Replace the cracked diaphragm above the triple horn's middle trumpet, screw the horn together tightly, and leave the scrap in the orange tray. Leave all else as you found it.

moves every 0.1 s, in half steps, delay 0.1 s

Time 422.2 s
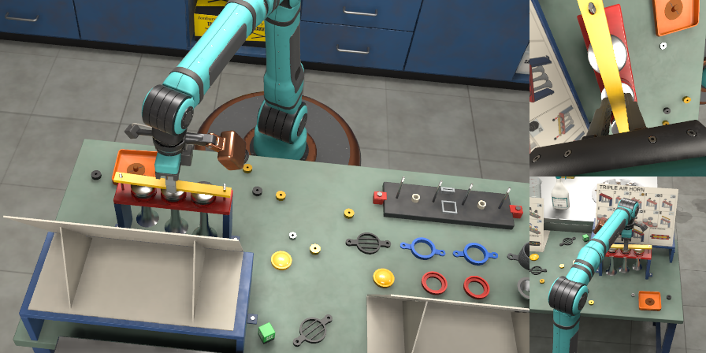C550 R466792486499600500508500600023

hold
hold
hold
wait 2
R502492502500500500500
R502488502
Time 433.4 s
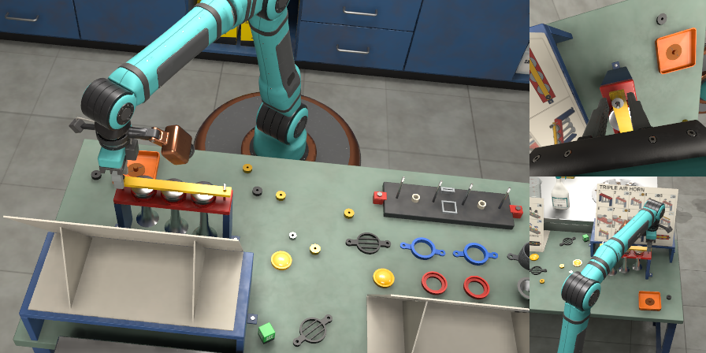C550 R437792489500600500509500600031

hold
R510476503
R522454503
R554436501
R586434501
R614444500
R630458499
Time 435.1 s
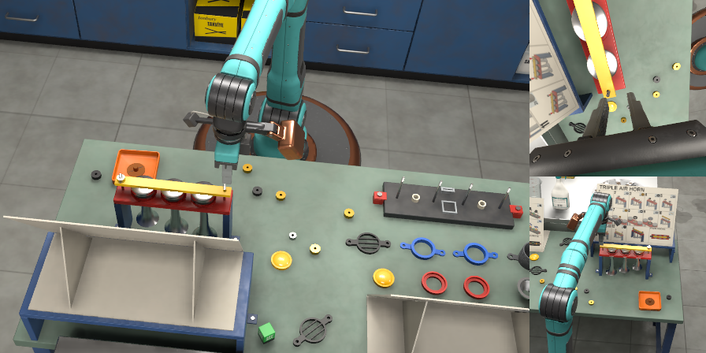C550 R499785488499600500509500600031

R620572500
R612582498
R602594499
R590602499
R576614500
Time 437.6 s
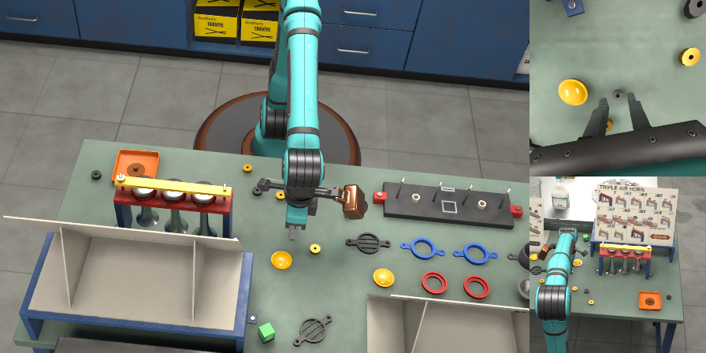C550 R537834488500600500509500600031

R500532502
R500524502
R500516502
hold
hold
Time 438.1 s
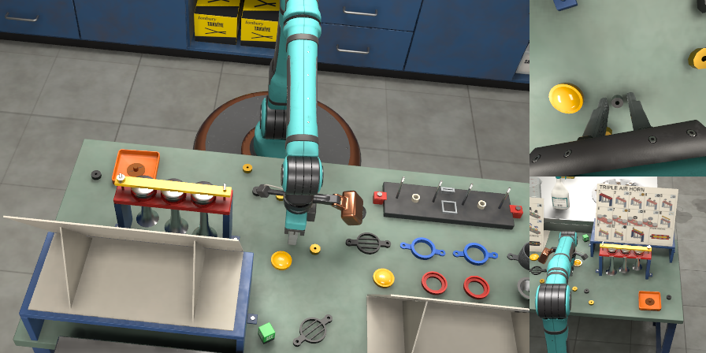C550 R537840488500600500509500600031

hold
R500498502500498500479
hold
hold
hold
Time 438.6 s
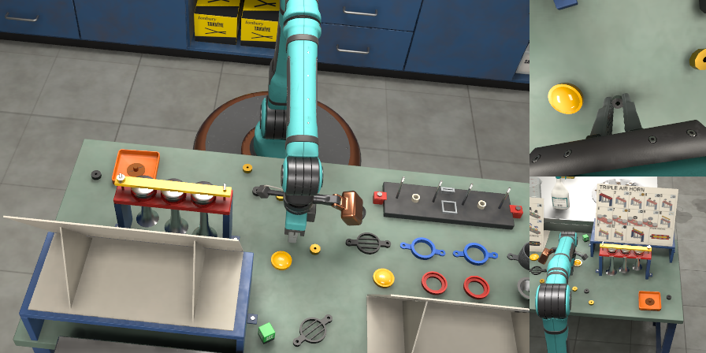C550 R537840488500600500508500600016

hold
R500498500500500500494
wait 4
R500476502
R500452502
R496418502
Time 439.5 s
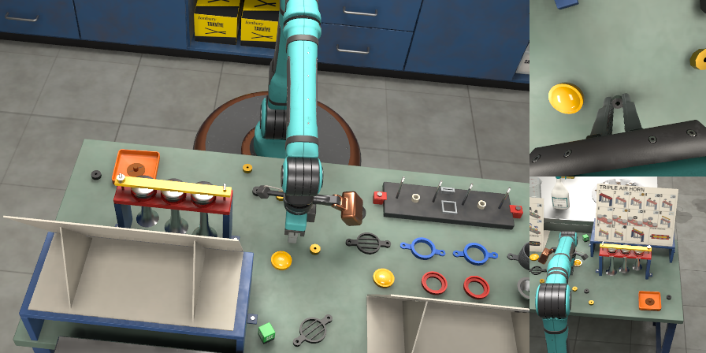C550 R537840487500600500508500600016

R492394502
R484378501
R478372501
R468374500
R460376498500502500500
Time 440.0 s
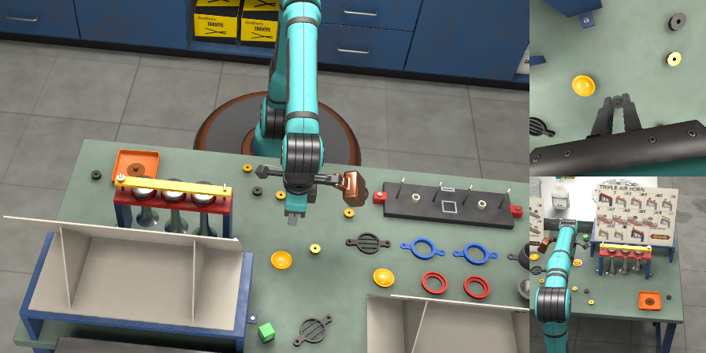C550 R535820487500600500508500600016

R448380497
R436384497
R422394496
R410404495
R398420495
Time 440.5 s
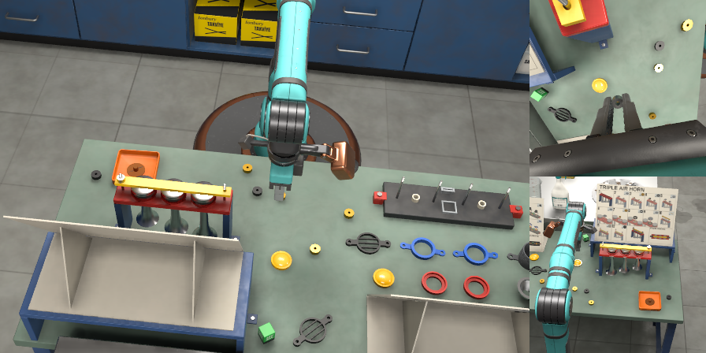C550 R524795486500600500509500600016

R390436494
R388460494
R396478494
R418498498
R442512499
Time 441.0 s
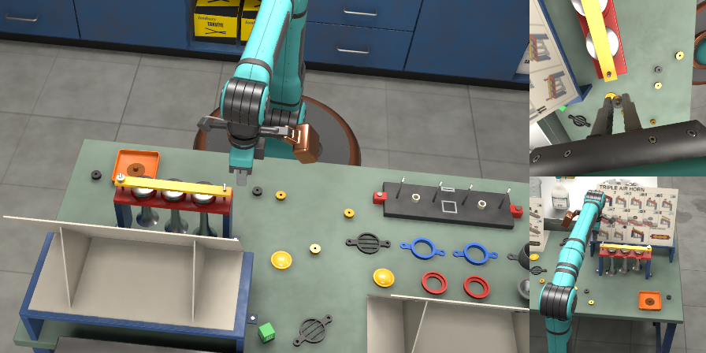C550 R502783485501600500509500600016

R470514500
hold
R498500502
hold
hold
R502498502
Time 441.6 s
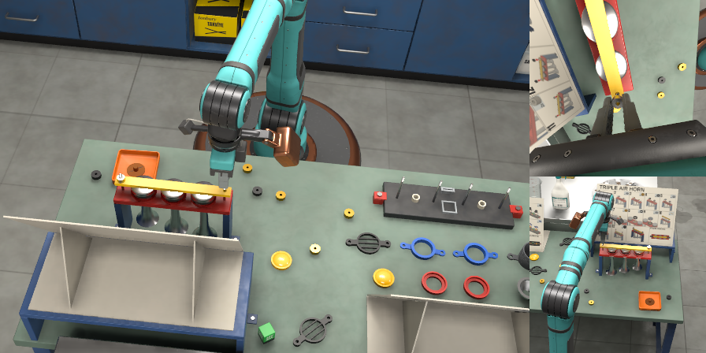C550 R495785484500600500509500600016

R502500502
R502504502
R502508502
R502510502
R502510502
R502510502
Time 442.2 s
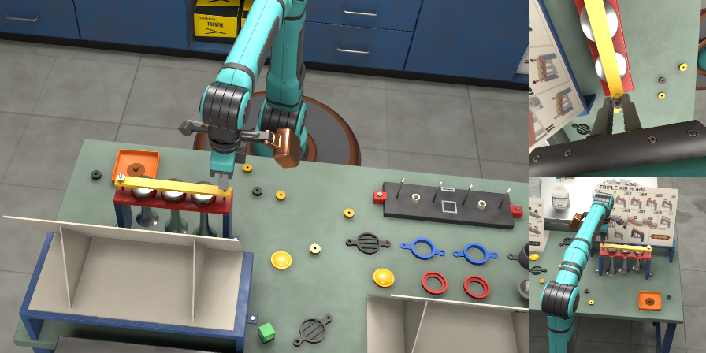C550 R495787484500600500509500600016

R500510502
R500510502
R500510502
R502510502
R502510502
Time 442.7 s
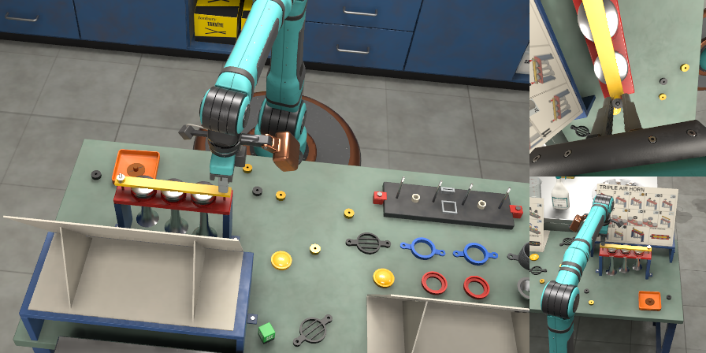C550 R495789484500600500509500600016

R502510502
R502510502
R502508502
hold
hold
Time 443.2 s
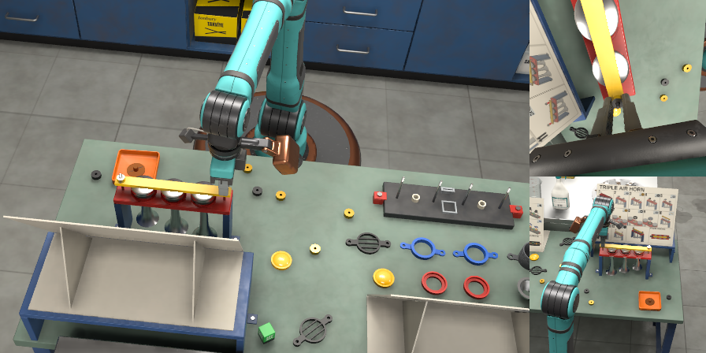C550 R495792484500600500509500600016

hold
R500498502500500500515
hold
hold
R502498502
hold
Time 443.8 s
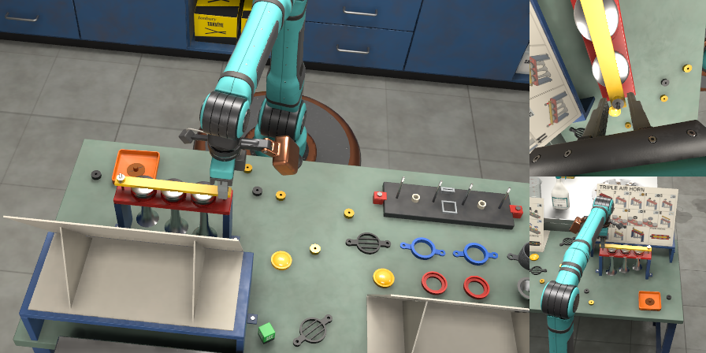C550 R495792484500600500509500600031

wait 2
R502478502
R502460504
R507448514
R516454531500500500507
R533472560
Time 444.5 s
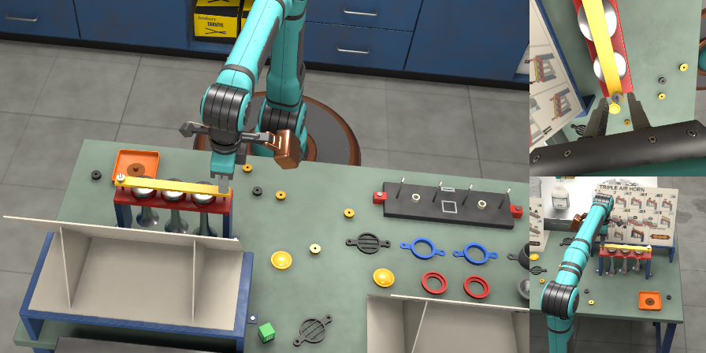C550 R495787485500600500509500600035

R549492587
R558520605
R562542611
R559568603
R553586593
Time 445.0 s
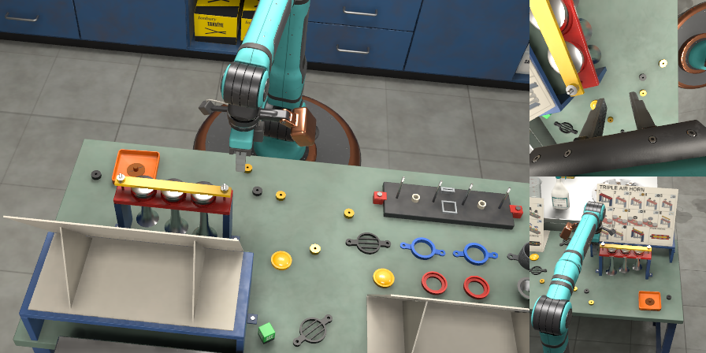C550 R505789503500600500509500600038

R544602580
R536612568
R527622554
R522626541
R516624529
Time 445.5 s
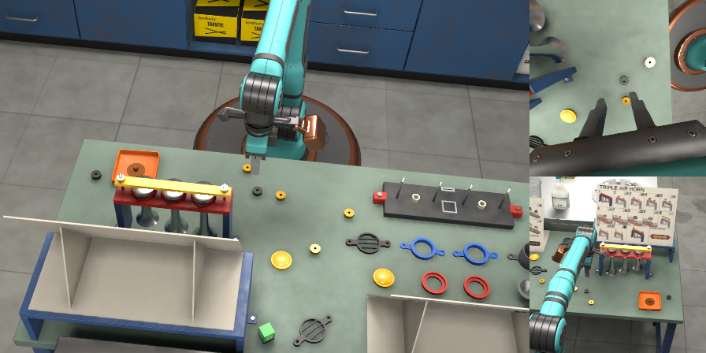C550 R513811518500600500509500600038

R511616521
R507594512
R504570506
R502538504
R500516502
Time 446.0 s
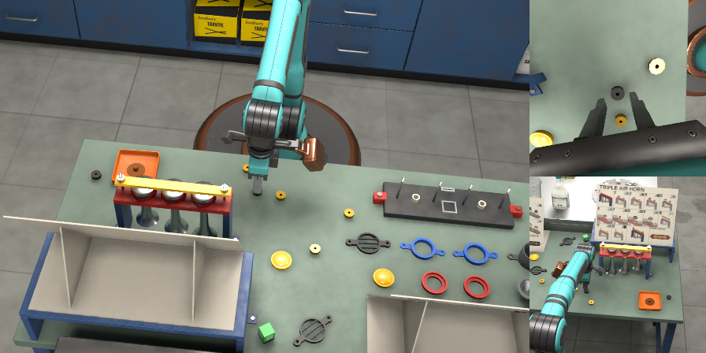C550 R515832521500600500509500600038

hold
hold
R500510502
R500520502
R500530502
R500532500
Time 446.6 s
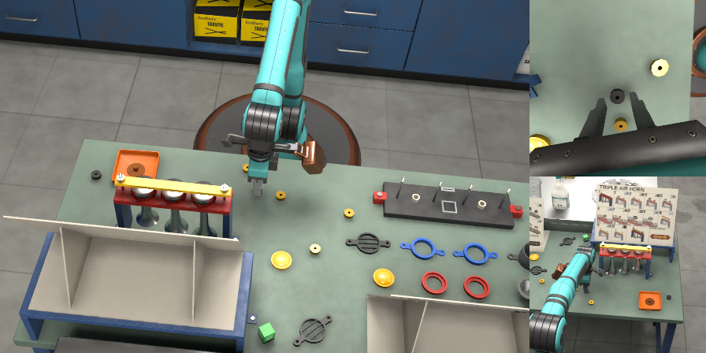C550 R515835521500600500509500600038

R500524500
R500516500
hold
hold
hold
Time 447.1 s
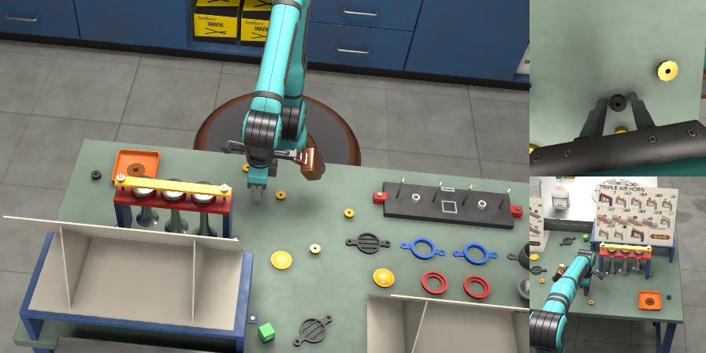C550 R515840521500600500509500600038

R502498502498500500476
hold
hold
R500498502
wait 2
R500474502
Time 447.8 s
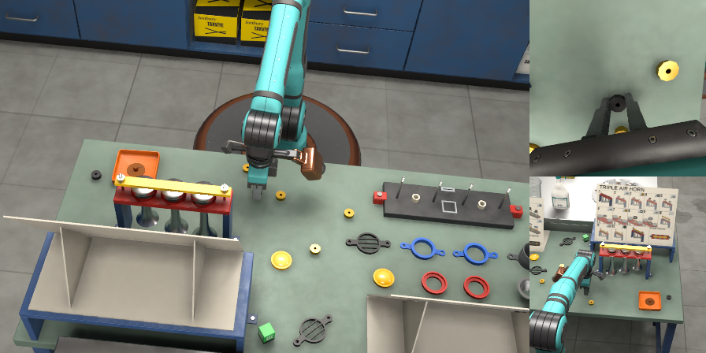C550 R515840521500600500509500600024

R500444500
R498404496
R494378492
R489364483
R485358475
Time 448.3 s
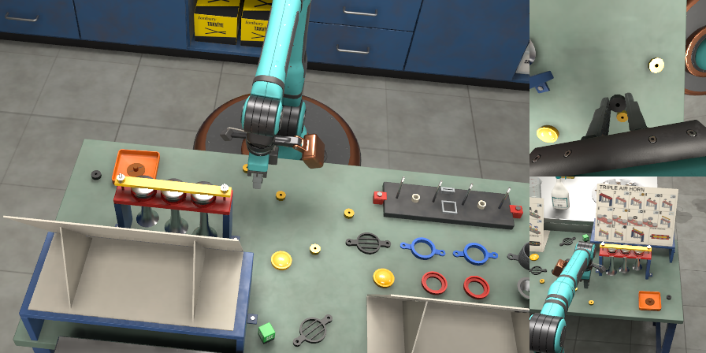C550 R514825520500600499509501600024

R480360465
R474364453
R465372440
R458382428
R451396413
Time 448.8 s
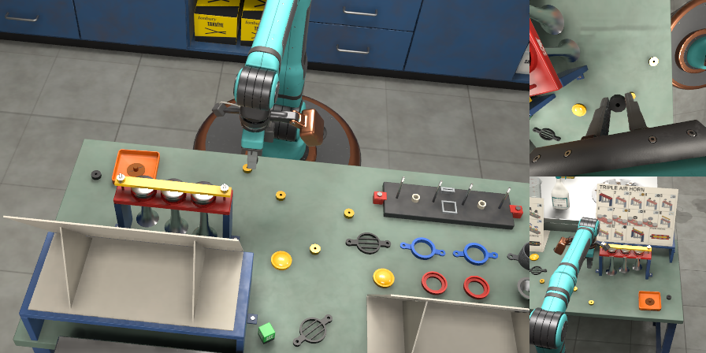C550 R510797511500600499509501600024

R445414401
R440440393
R440464395
R451492413
R465508438
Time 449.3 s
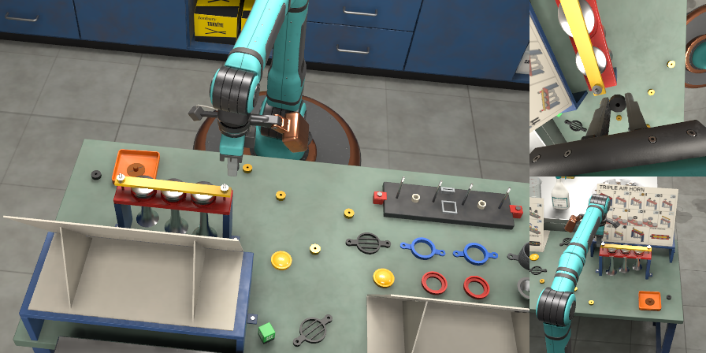C550 R498783490500600500509500600024

R482514467
R493508488500498500500
hold
hold
hold
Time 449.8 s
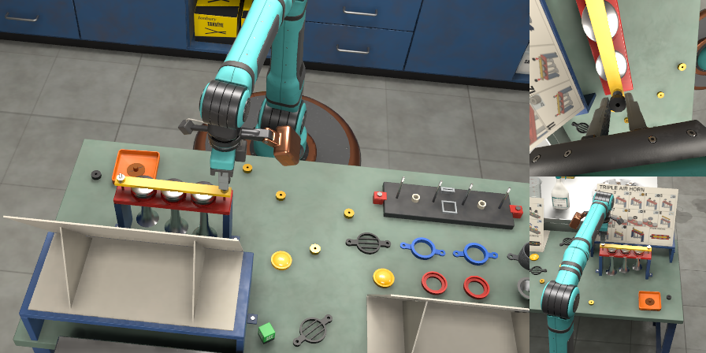C550 R495785484500600500508500600024

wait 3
R502496502
hold
hold
R502498502
R502502502
R502504502
R502508502
R502508502
